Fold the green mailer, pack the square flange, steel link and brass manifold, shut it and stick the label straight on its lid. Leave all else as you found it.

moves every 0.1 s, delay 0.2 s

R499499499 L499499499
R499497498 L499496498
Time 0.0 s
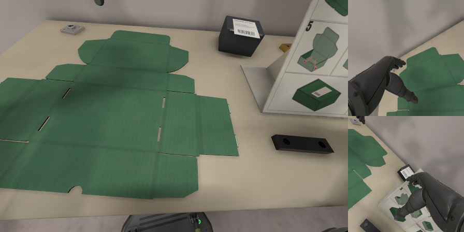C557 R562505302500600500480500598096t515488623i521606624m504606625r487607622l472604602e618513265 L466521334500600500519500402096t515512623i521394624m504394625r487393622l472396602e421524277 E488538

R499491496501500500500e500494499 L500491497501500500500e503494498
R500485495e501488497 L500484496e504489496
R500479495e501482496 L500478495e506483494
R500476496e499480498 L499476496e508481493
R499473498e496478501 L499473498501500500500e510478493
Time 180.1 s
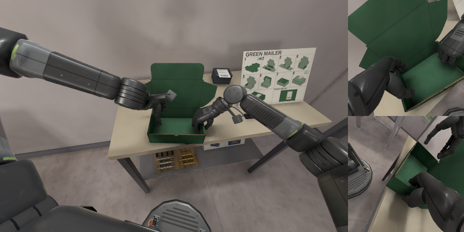C547 R532622340504600500400504498004t516540623i520558625m504559624r488559620l472557609e601581284 L484599341515599500491501400065t515493624i521413626m504413625r488412621l472410609e406514304 E513545

R504500523501492499500 L483498504499483504500
R503500520501494499500t501522490 L486497504500485503500
R502500511 L492498502500491502500
R501499503500499500500r500499500
hold
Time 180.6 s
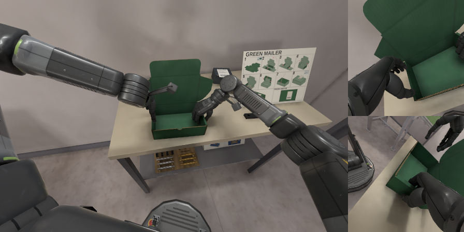C547 R533622352504600500401504485004t516540623i520558625m504559624r488559620l472557609e590578291 L475598343508600502521500402065t515493624i521413626m504413625r488412621l472410609e407514305 E513545

L501499499500500501500
hold
hold
hold
R501500499
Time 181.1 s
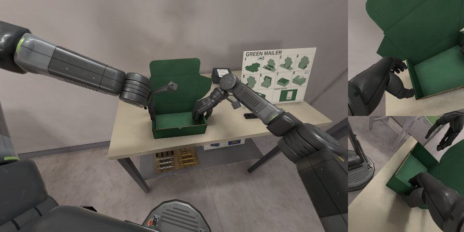C547 R533622353504600500401504484004t516540623i520558625m504559624r488559620l472557609e589577292 L474598344506600502524500403065t515493624i521413626m504413625r488412621l472410609e408513305 E513545

R501501498 L500499498
hold
R501501498 L500499499
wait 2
Rt500522490r500498499
R501502498t500512495i500492497m500497499r500499500 L501500499
Rt500501500i500499500m500499500r500500501l500499500 L500501500
R501503498t500499500i500501500m500501500r500501500l500501500 L499502501500501500500
Rt500499500i500502500m500502500r500502500l500502500 L499502502
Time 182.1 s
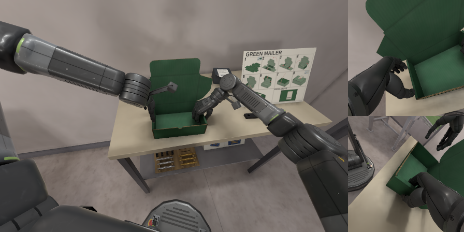C547 R533622353504600500401504484005t515539623i520559625m504559624r488559621l472557609e589577292 L474598344506600502524500403065t515493624i521413626m504413625r488412621l472410609e408514305 E513545

R501501498t500499500i500502500m500503500r500503500l500503500 L500502502
Rt500498500i500502500m500503500r500504500l500503500 L500502502
R501498499t500489500i500508500m500509500r500508500l501509500 L499502502500501500500
Rt500486501i500512500m500510501r500510501l500512501 L499502501
R500496499i501508500m500507501l500511500 L499502501
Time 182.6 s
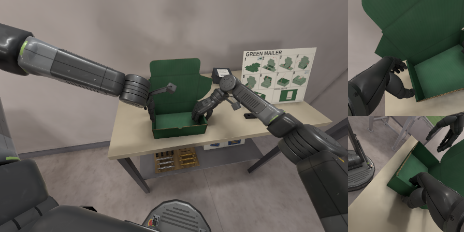C547 R533623352504600500401504484012t515536623i520562625m504563624r488563621l472561609e589578291 L474600345506600501523500403065t515493624i521413626m504413625r488412621l472410609e407515305 E513545

R500493499l500507500 L499502502501501500500
R500491499 L499502502
R501490499t500499500 L499502501500501500500
R501482499e502488502 L500502501
R500466499 L500502502
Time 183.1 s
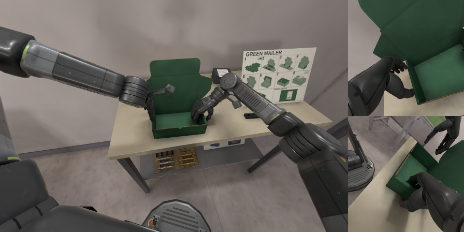C547 R533620352504600500401504484034t515523624i521572625m504571625r488572622l472574609e589577292 L473601346507600502521500402065t515493624i521413626m504413625r488412621l472410609e407516305 E513545

R504457501501501499500 L499503502500501500500
R512461506501503498500 L499503502
R516475508500504497500 L499504501
R511494504 L500507500
R504508500 L501511499
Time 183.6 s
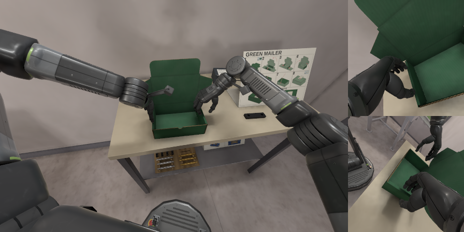C547 R537604354506600501401506487034t515523624i521572625m504571625r488572622l472574609e591569293 L472603348507600501520500402065t515493624i521413626m504413625r488412621l472410609e406517306 E513545

R501513499 L501512499
R500510499 L500510498
Ri500501501 L500511498
R502509500500500499500 Li501499500
Ri500503502
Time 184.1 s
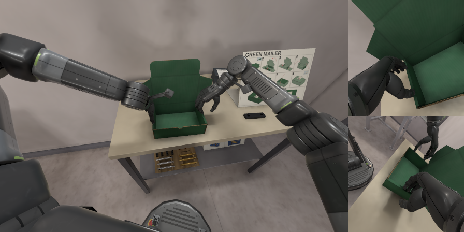C546 R538606356506600501401506488032t515523624i521570624m504570625r488572622l472574609e591568294 L473606349508600502520500402065t515493624i521413626m504413625r488412621l472410609e407519309 E513545

Rm499502501
Ri501504502
Ri501505502m500502501 Lt501501501i501500500
Ri501506502m500502501
hold
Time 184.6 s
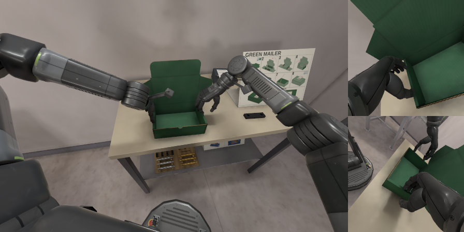C546 R538606356506600501401506488032t515523624i521569625m504571625r488572622l472574609e591569294 L473606349508600501520500402065t515493624i521413625m504413625r488412621l472410609e407519309 E513545

Ri501506501 Lt501502501
Ri501506501
R503505500500501498500i501507501 L499506498
R506488500500504499500 L495488497501501501500
R512472500499509499500 L487472494501502502500
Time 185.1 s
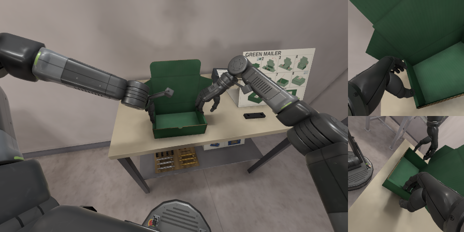C546 R538606356506600501401506488034t515523624i521570625m504572625r488572622l472574609e591569294 L473606349508600501520499402065t515493625i521413625m504413625r488412621l472410609e407519308 E513545

R523469498500513500500i500500499m500499500e521485490 L472473489502504502500e462499471
R535482495500516501500i499496499e529492483 L456488483501506502500t500499499
R543494496500518501500m500499499e531499479 L448501481500507501500
R545499498500518501500e528502479 L448504482500508502500t499499499i499500500
R542501499500516501500i500499500e525502479 L452506484500507502500
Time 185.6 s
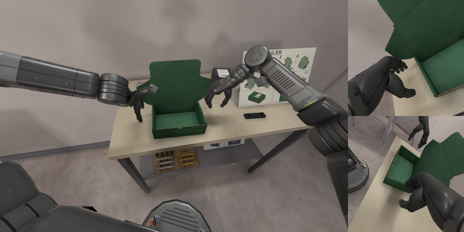C547 R549596355505600499401505508035t515522624i521573625m504572626r488572622l472574609e599564289 L458598344505600501513500401066t516494625i522413625m504413625r488412621l472410609e392519296 E513545

R541501499500516502500 L455506485500506502500
R537500499500514501500 L460505486500506502500
R533499499500512501500 L466504486500506502500
R530500498500511501500 L468505488499505502500e498584464
R535501498500514501500 L462505487499505502500e507574459
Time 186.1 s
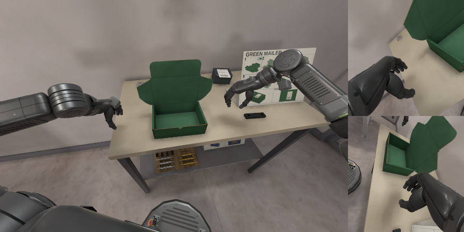C547 R570596355503600498407503536034t515522624i521572625m504572625r488572622l472574609e612565279 L435601336503600501501501400066t515493624i521413625m504413625r488412621l472410609e368552270 E513545

R541501499500516501500 L454505485499506502500e512562454
R546500498500517501500 L449506482500507502500e516552452
R546501498500517501500 L448507481500507503500
R545500498500518501500 L462504486500505502500
R544501498500517501500 L483501494
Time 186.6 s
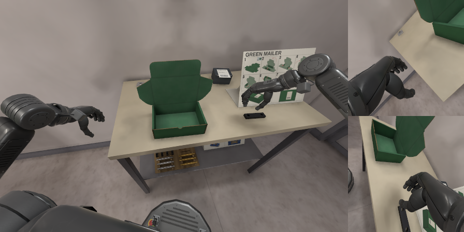C547 R590597355500600497420502559034t515522624i521572625m504572625r488572622l472574609e619565271 L413605329502600501490501401066t515493624i521413625m504413625r488412621l472410609e372590248 E513545

R533501500500512501500
R515501500500506501500 L500499501499500501500
R503500500
L500500500
hold
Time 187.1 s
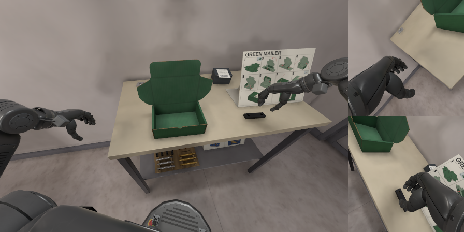C547 R605598354497600497434500575034t515522624i521572625m504572625r488572622l472574609e623566265 L406605327500600500486500401066t515493624i521413625m504413625r488412621l472410609e374596241 E513545

R500499500
hold
L501499501
hold
hold
hold
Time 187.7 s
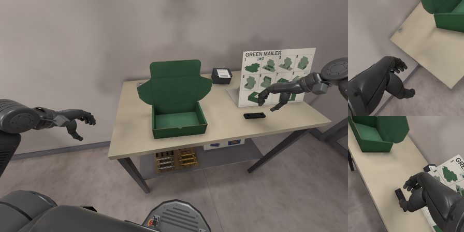C547 R605597354498600497434500575034t515522624i521572625m504572625r488572622l472574609e624566265 L406606327500600500486500401066t515493624i521413625m504413625r488412621l472410609e374595241 E513545

B502501499
B509507493
B521517483
B533525474
B539529470
B537528471
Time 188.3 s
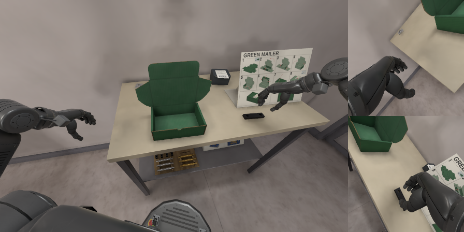C546 R604597355497600498434500575034t515522624i521572625m504572625r488572622l472574609e622566267 L406605328499600501486501401066t515493624i521413625m504413625r488412621l472410609e373595244 E513545

B531523476
R503498494501500500500 B519514485
hold
hold
hold
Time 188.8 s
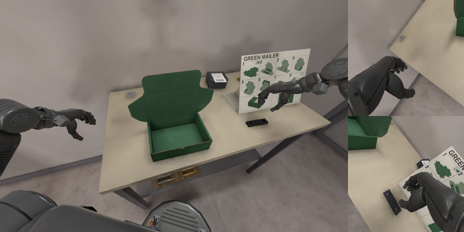C547 R605598353498600497434501575034t515522624i521572625m504572625r488572622l472574609e625565261 L407606326500600499486499401066t515493624i521413625m504413625r488412621l472410609e375595238 E513545

hold
hold
hold
hold
R501499499
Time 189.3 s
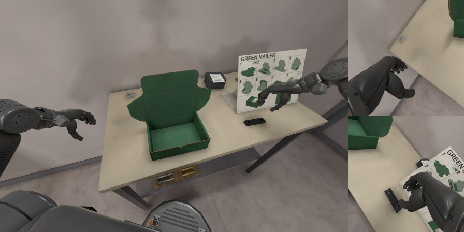C547 R605598354498600498434500575034t515522624i521572625m504572625r488572622l472574609e624566265 L406606327500600500486500401066t515493624i521413625m504413625r488412621l472410609e374595241 E513545

hold
hold
R500504500500504500500t500498500i500502500m500502500r500502500l500502500 L505499522500499500500t500502500i500499500m500499500r500499500l500499500
R501508500500507501500t500492500i500507500m500507500r500508500l500507500 L510499544500498500500t500507500i500493500m500493500r500493500l500494498
R502511501500509501500t500487500i500512500m500513500r500512500l500512500 L512499556500497500500t500512500i500488500m500488500r500489500l500490496
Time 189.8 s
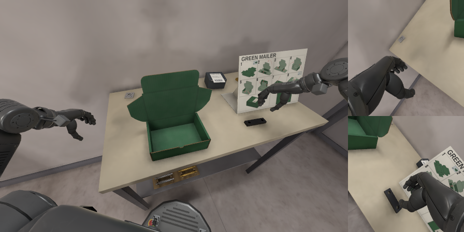C547 R605598354498600498434500575034t515522624i521572625m504572625r488572622l472574609e624566265 L406606327500600500486500401066t515493624i521413625m504413625r488412621l472410609e374595241 E513545

R501511501500509501500i500510500r500510500l501508500 L512499555t500513500m500487500r500490500l500490495
R501509500500508501500r500506500 L511499548501498500500r500492500
R501507499500506501500l500502500 L509498541502497500500i500496500r500495500
R501506499500506500500 L507498537502497500500r500497500e502413534
R501507499500507500500 L507498542501497500500e517406542
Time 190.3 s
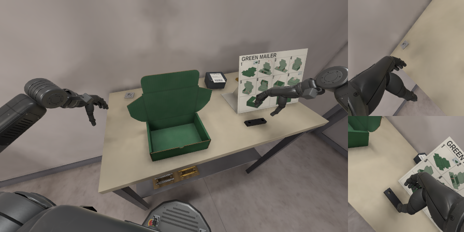C547 R605602354496600498445500584060t515510624i521584626m504585625r488585622l473585609e625568261 L411606351500600499490499401094t515508624i521401625m504398626r488400622l473401605e367572262 E513545

R501508499500508501500 L511500547
R501510500500508501500 L514501552501498499500
R501511500500509501500 L513501554502497499500
R501510499500509501500 L513501554502497499500
R501509498500509501500 L513502554501497500500
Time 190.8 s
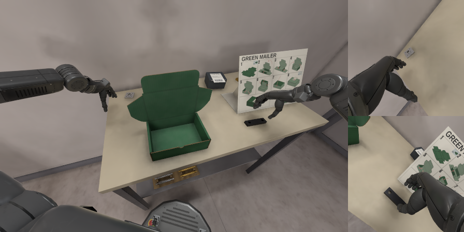C547 R605607355495600498456499590061t515509624i521585626m504585625r488585622l473588609e626570259 L415606374499600499494499400096t515509624i521398625m504398626r488397622l473401605e377533285 E513545

R500509499500509500500 L513504554501497500500
R500509499500509500500 L512506552501497500500
R500507499500507501500 L510509540
R500505499500505501500 L507511526
R500503498500503500500 L504513517501499499500e520512516
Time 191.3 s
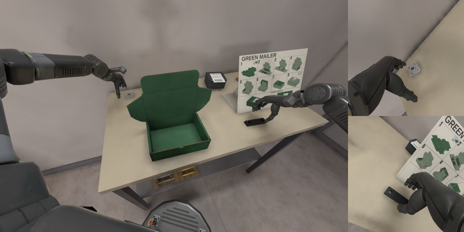C547 R605612355494600499472499596061t515509624i521585626m504585625r488585622l473588609e627571256 L421608402500600500500500400096t515509624i521398625m504398626r488397622l473401605e398532308 E513545

R500502498500503500500 L503513514e529502518
R500503499501503500500 L503511514501499500500e537495517
L503504511502499501500e528496513
R500500499500501500500 Le512499506
hold
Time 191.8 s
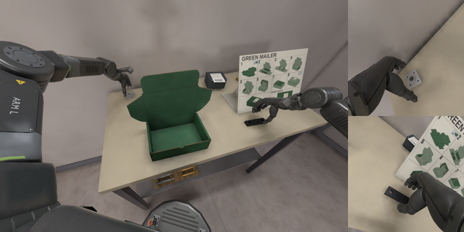C547 R605615354493600500479499598061t515509624i521585626m504585625r488585622l473588609e628572254 L424615413501600500501500400096t515509624i521398625m504398626r488397622l473401605e412536317 E513545

hold
hold
hold
hold
L499499498
